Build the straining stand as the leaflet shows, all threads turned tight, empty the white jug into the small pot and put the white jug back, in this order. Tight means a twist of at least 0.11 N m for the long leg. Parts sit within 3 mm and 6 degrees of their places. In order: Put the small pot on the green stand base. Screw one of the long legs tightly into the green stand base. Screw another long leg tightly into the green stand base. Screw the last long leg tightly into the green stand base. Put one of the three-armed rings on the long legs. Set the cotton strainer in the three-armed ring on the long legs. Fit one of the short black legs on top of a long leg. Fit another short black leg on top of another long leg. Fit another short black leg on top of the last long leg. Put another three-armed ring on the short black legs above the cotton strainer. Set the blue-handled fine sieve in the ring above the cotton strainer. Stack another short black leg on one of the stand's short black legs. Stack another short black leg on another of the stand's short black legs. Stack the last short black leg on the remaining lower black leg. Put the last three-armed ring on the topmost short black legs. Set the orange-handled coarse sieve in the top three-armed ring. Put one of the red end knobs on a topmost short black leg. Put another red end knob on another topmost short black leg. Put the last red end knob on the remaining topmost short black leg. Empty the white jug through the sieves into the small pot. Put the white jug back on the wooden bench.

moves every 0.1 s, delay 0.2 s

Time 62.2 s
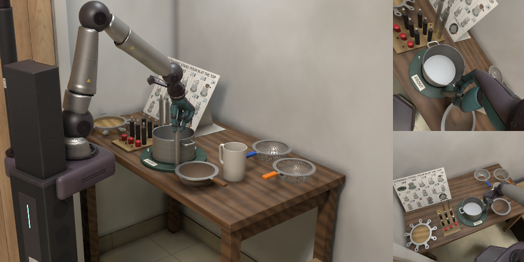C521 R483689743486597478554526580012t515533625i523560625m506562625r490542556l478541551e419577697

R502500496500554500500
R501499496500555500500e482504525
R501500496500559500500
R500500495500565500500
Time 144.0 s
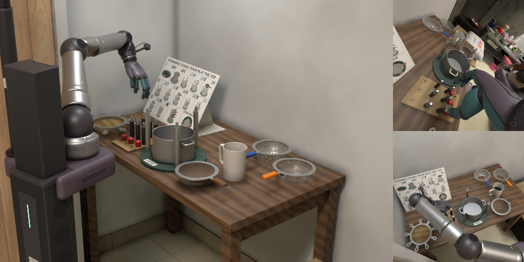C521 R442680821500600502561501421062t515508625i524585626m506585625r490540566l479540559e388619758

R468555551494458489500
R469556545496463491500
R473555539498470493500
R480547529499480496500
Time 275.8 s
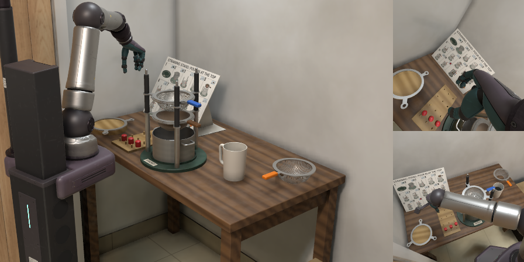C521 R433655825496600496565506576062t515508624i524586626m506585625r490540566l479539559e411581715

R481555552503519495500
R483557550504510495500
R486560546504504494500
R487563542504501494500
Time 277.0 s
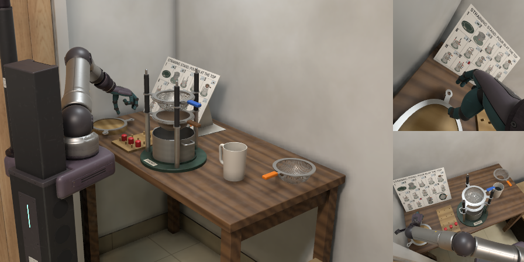C521 R421713865515599508586483549062t515508624i524586626m506585625r490540566l479539559e391629763

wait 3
R500499499
hold
R501499499
hold
hold
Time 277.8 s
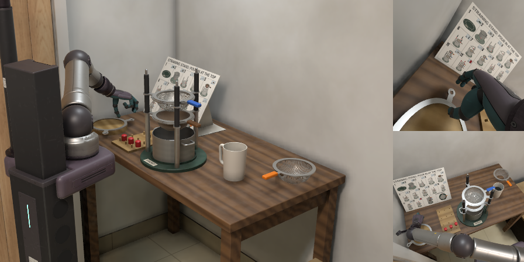C521 R421716865517598509585481549062t515508624i524586626m506585625r490540566l479539559e390632764

hold
R500498498
hold
hold
hold
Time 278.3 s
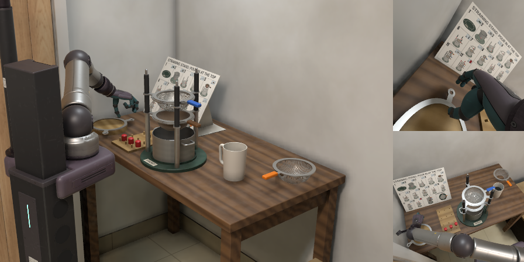C521 R422716865517598509585481549062t515508624i524586626m506585625r490540566l479539559e390632764

R501503499
R502508499
R504513500
R506515501
R510512503
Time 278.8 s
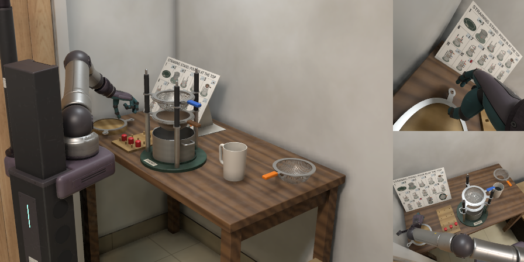C521 R422718865517598509585481549062t515508624i524586626m506585625r490540566l479539559e390632764

R513507505
R515503507
R516500508
R518499509
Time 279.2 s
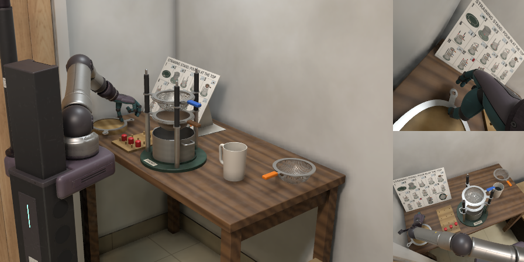C521 R425722867517598509585481549063t515508624i524586626m506585625r490540566l479539559e391636766

R517500509
R515499507t501503501
R511499505
R507499503
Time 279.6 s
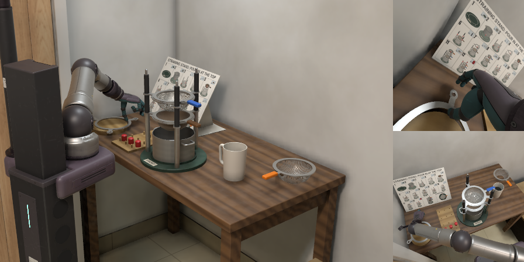C521 R431722870516598509585481549064t515507624i524586626m506585625r490540566l479539559e395641767

hold
Rt500502500
hold
hold
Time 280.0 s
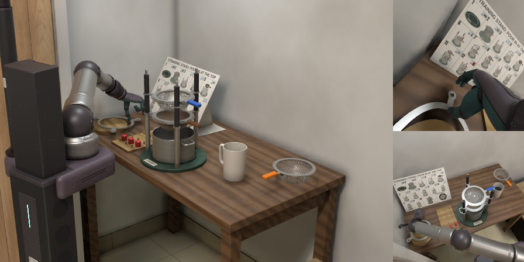C521 R433722871516598509585481549062t516509625i524586626m506585625r490540566l479539559e398643768

Rt499500499
R499499498
R497499498t499499499
R495498498500499500500
R494500498500498500500
R494502498t500499500
R496505499
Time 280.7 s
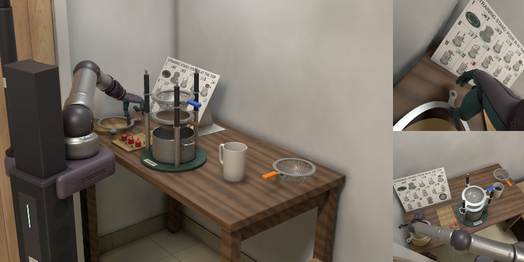C521 R432722871516598509585481549062t515509624i524586626m506585625r490540566l479539559e397643768

R498507499
R500509499
R500509498
hold
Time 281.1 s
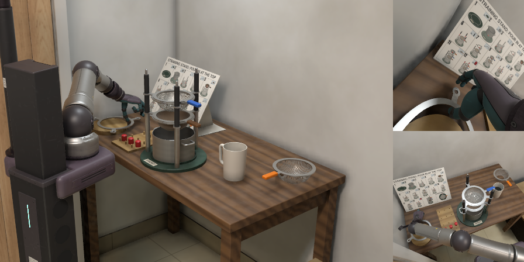C521 R431724871516598509584481550062t515508624i524586626m506585625r490540566l479539559e396643768

hold
Rt500500501
Rt500499501
hold
hold
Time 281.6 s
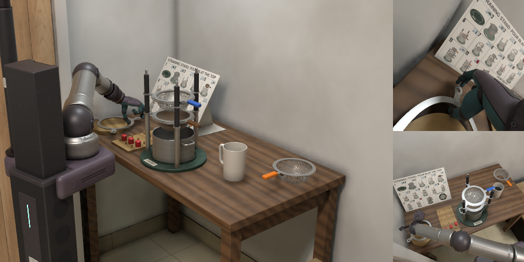C521 R431726871516598509584481550061t515509624i524586626m506585625r490540566l479539559e396645768

Rt500510500i500489500m500488500
hold
R501499499t500509500i500490500m500493500
Rt500499499i500499499m500499499
Rt501509498i499495499m500494498r500501499l500500499
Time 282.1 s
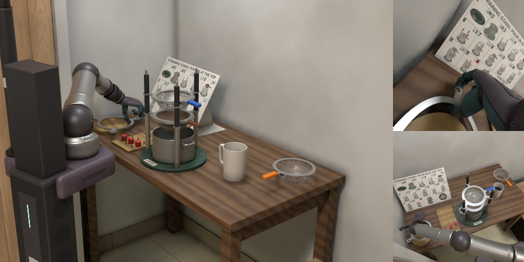C521 R431726871516598509584481550047t515515625i524576626m506577626r490540566l479539559e396645768

Rt502520496i499491498m500490497r500500497l501500497
Rt502526495i499487498m500487497
Rt502525495r500500497l501501497
R500495499t502525494i498486497m499486496r500500497
R500491499r500500497l500500498
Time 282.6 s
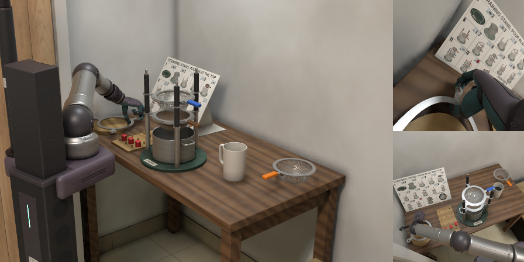C521 R431727871517598509584481550043t515518624i524575625m506576625r490540563l479539557e396645768

R500487499r500500497l500500498
R500485498
R500486498i498487498r500501497l500501498
hold
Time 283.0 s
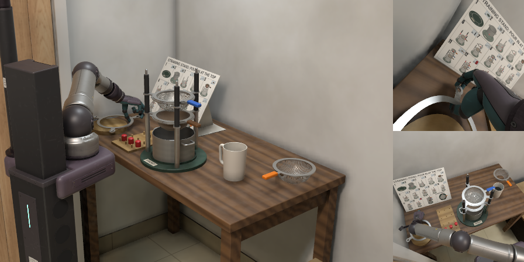C521 R431724871517598510584480550043t515518624i524575625m505576625r490540560l479540554e396644768

hold
Rr500501499l500501499
hold
hold
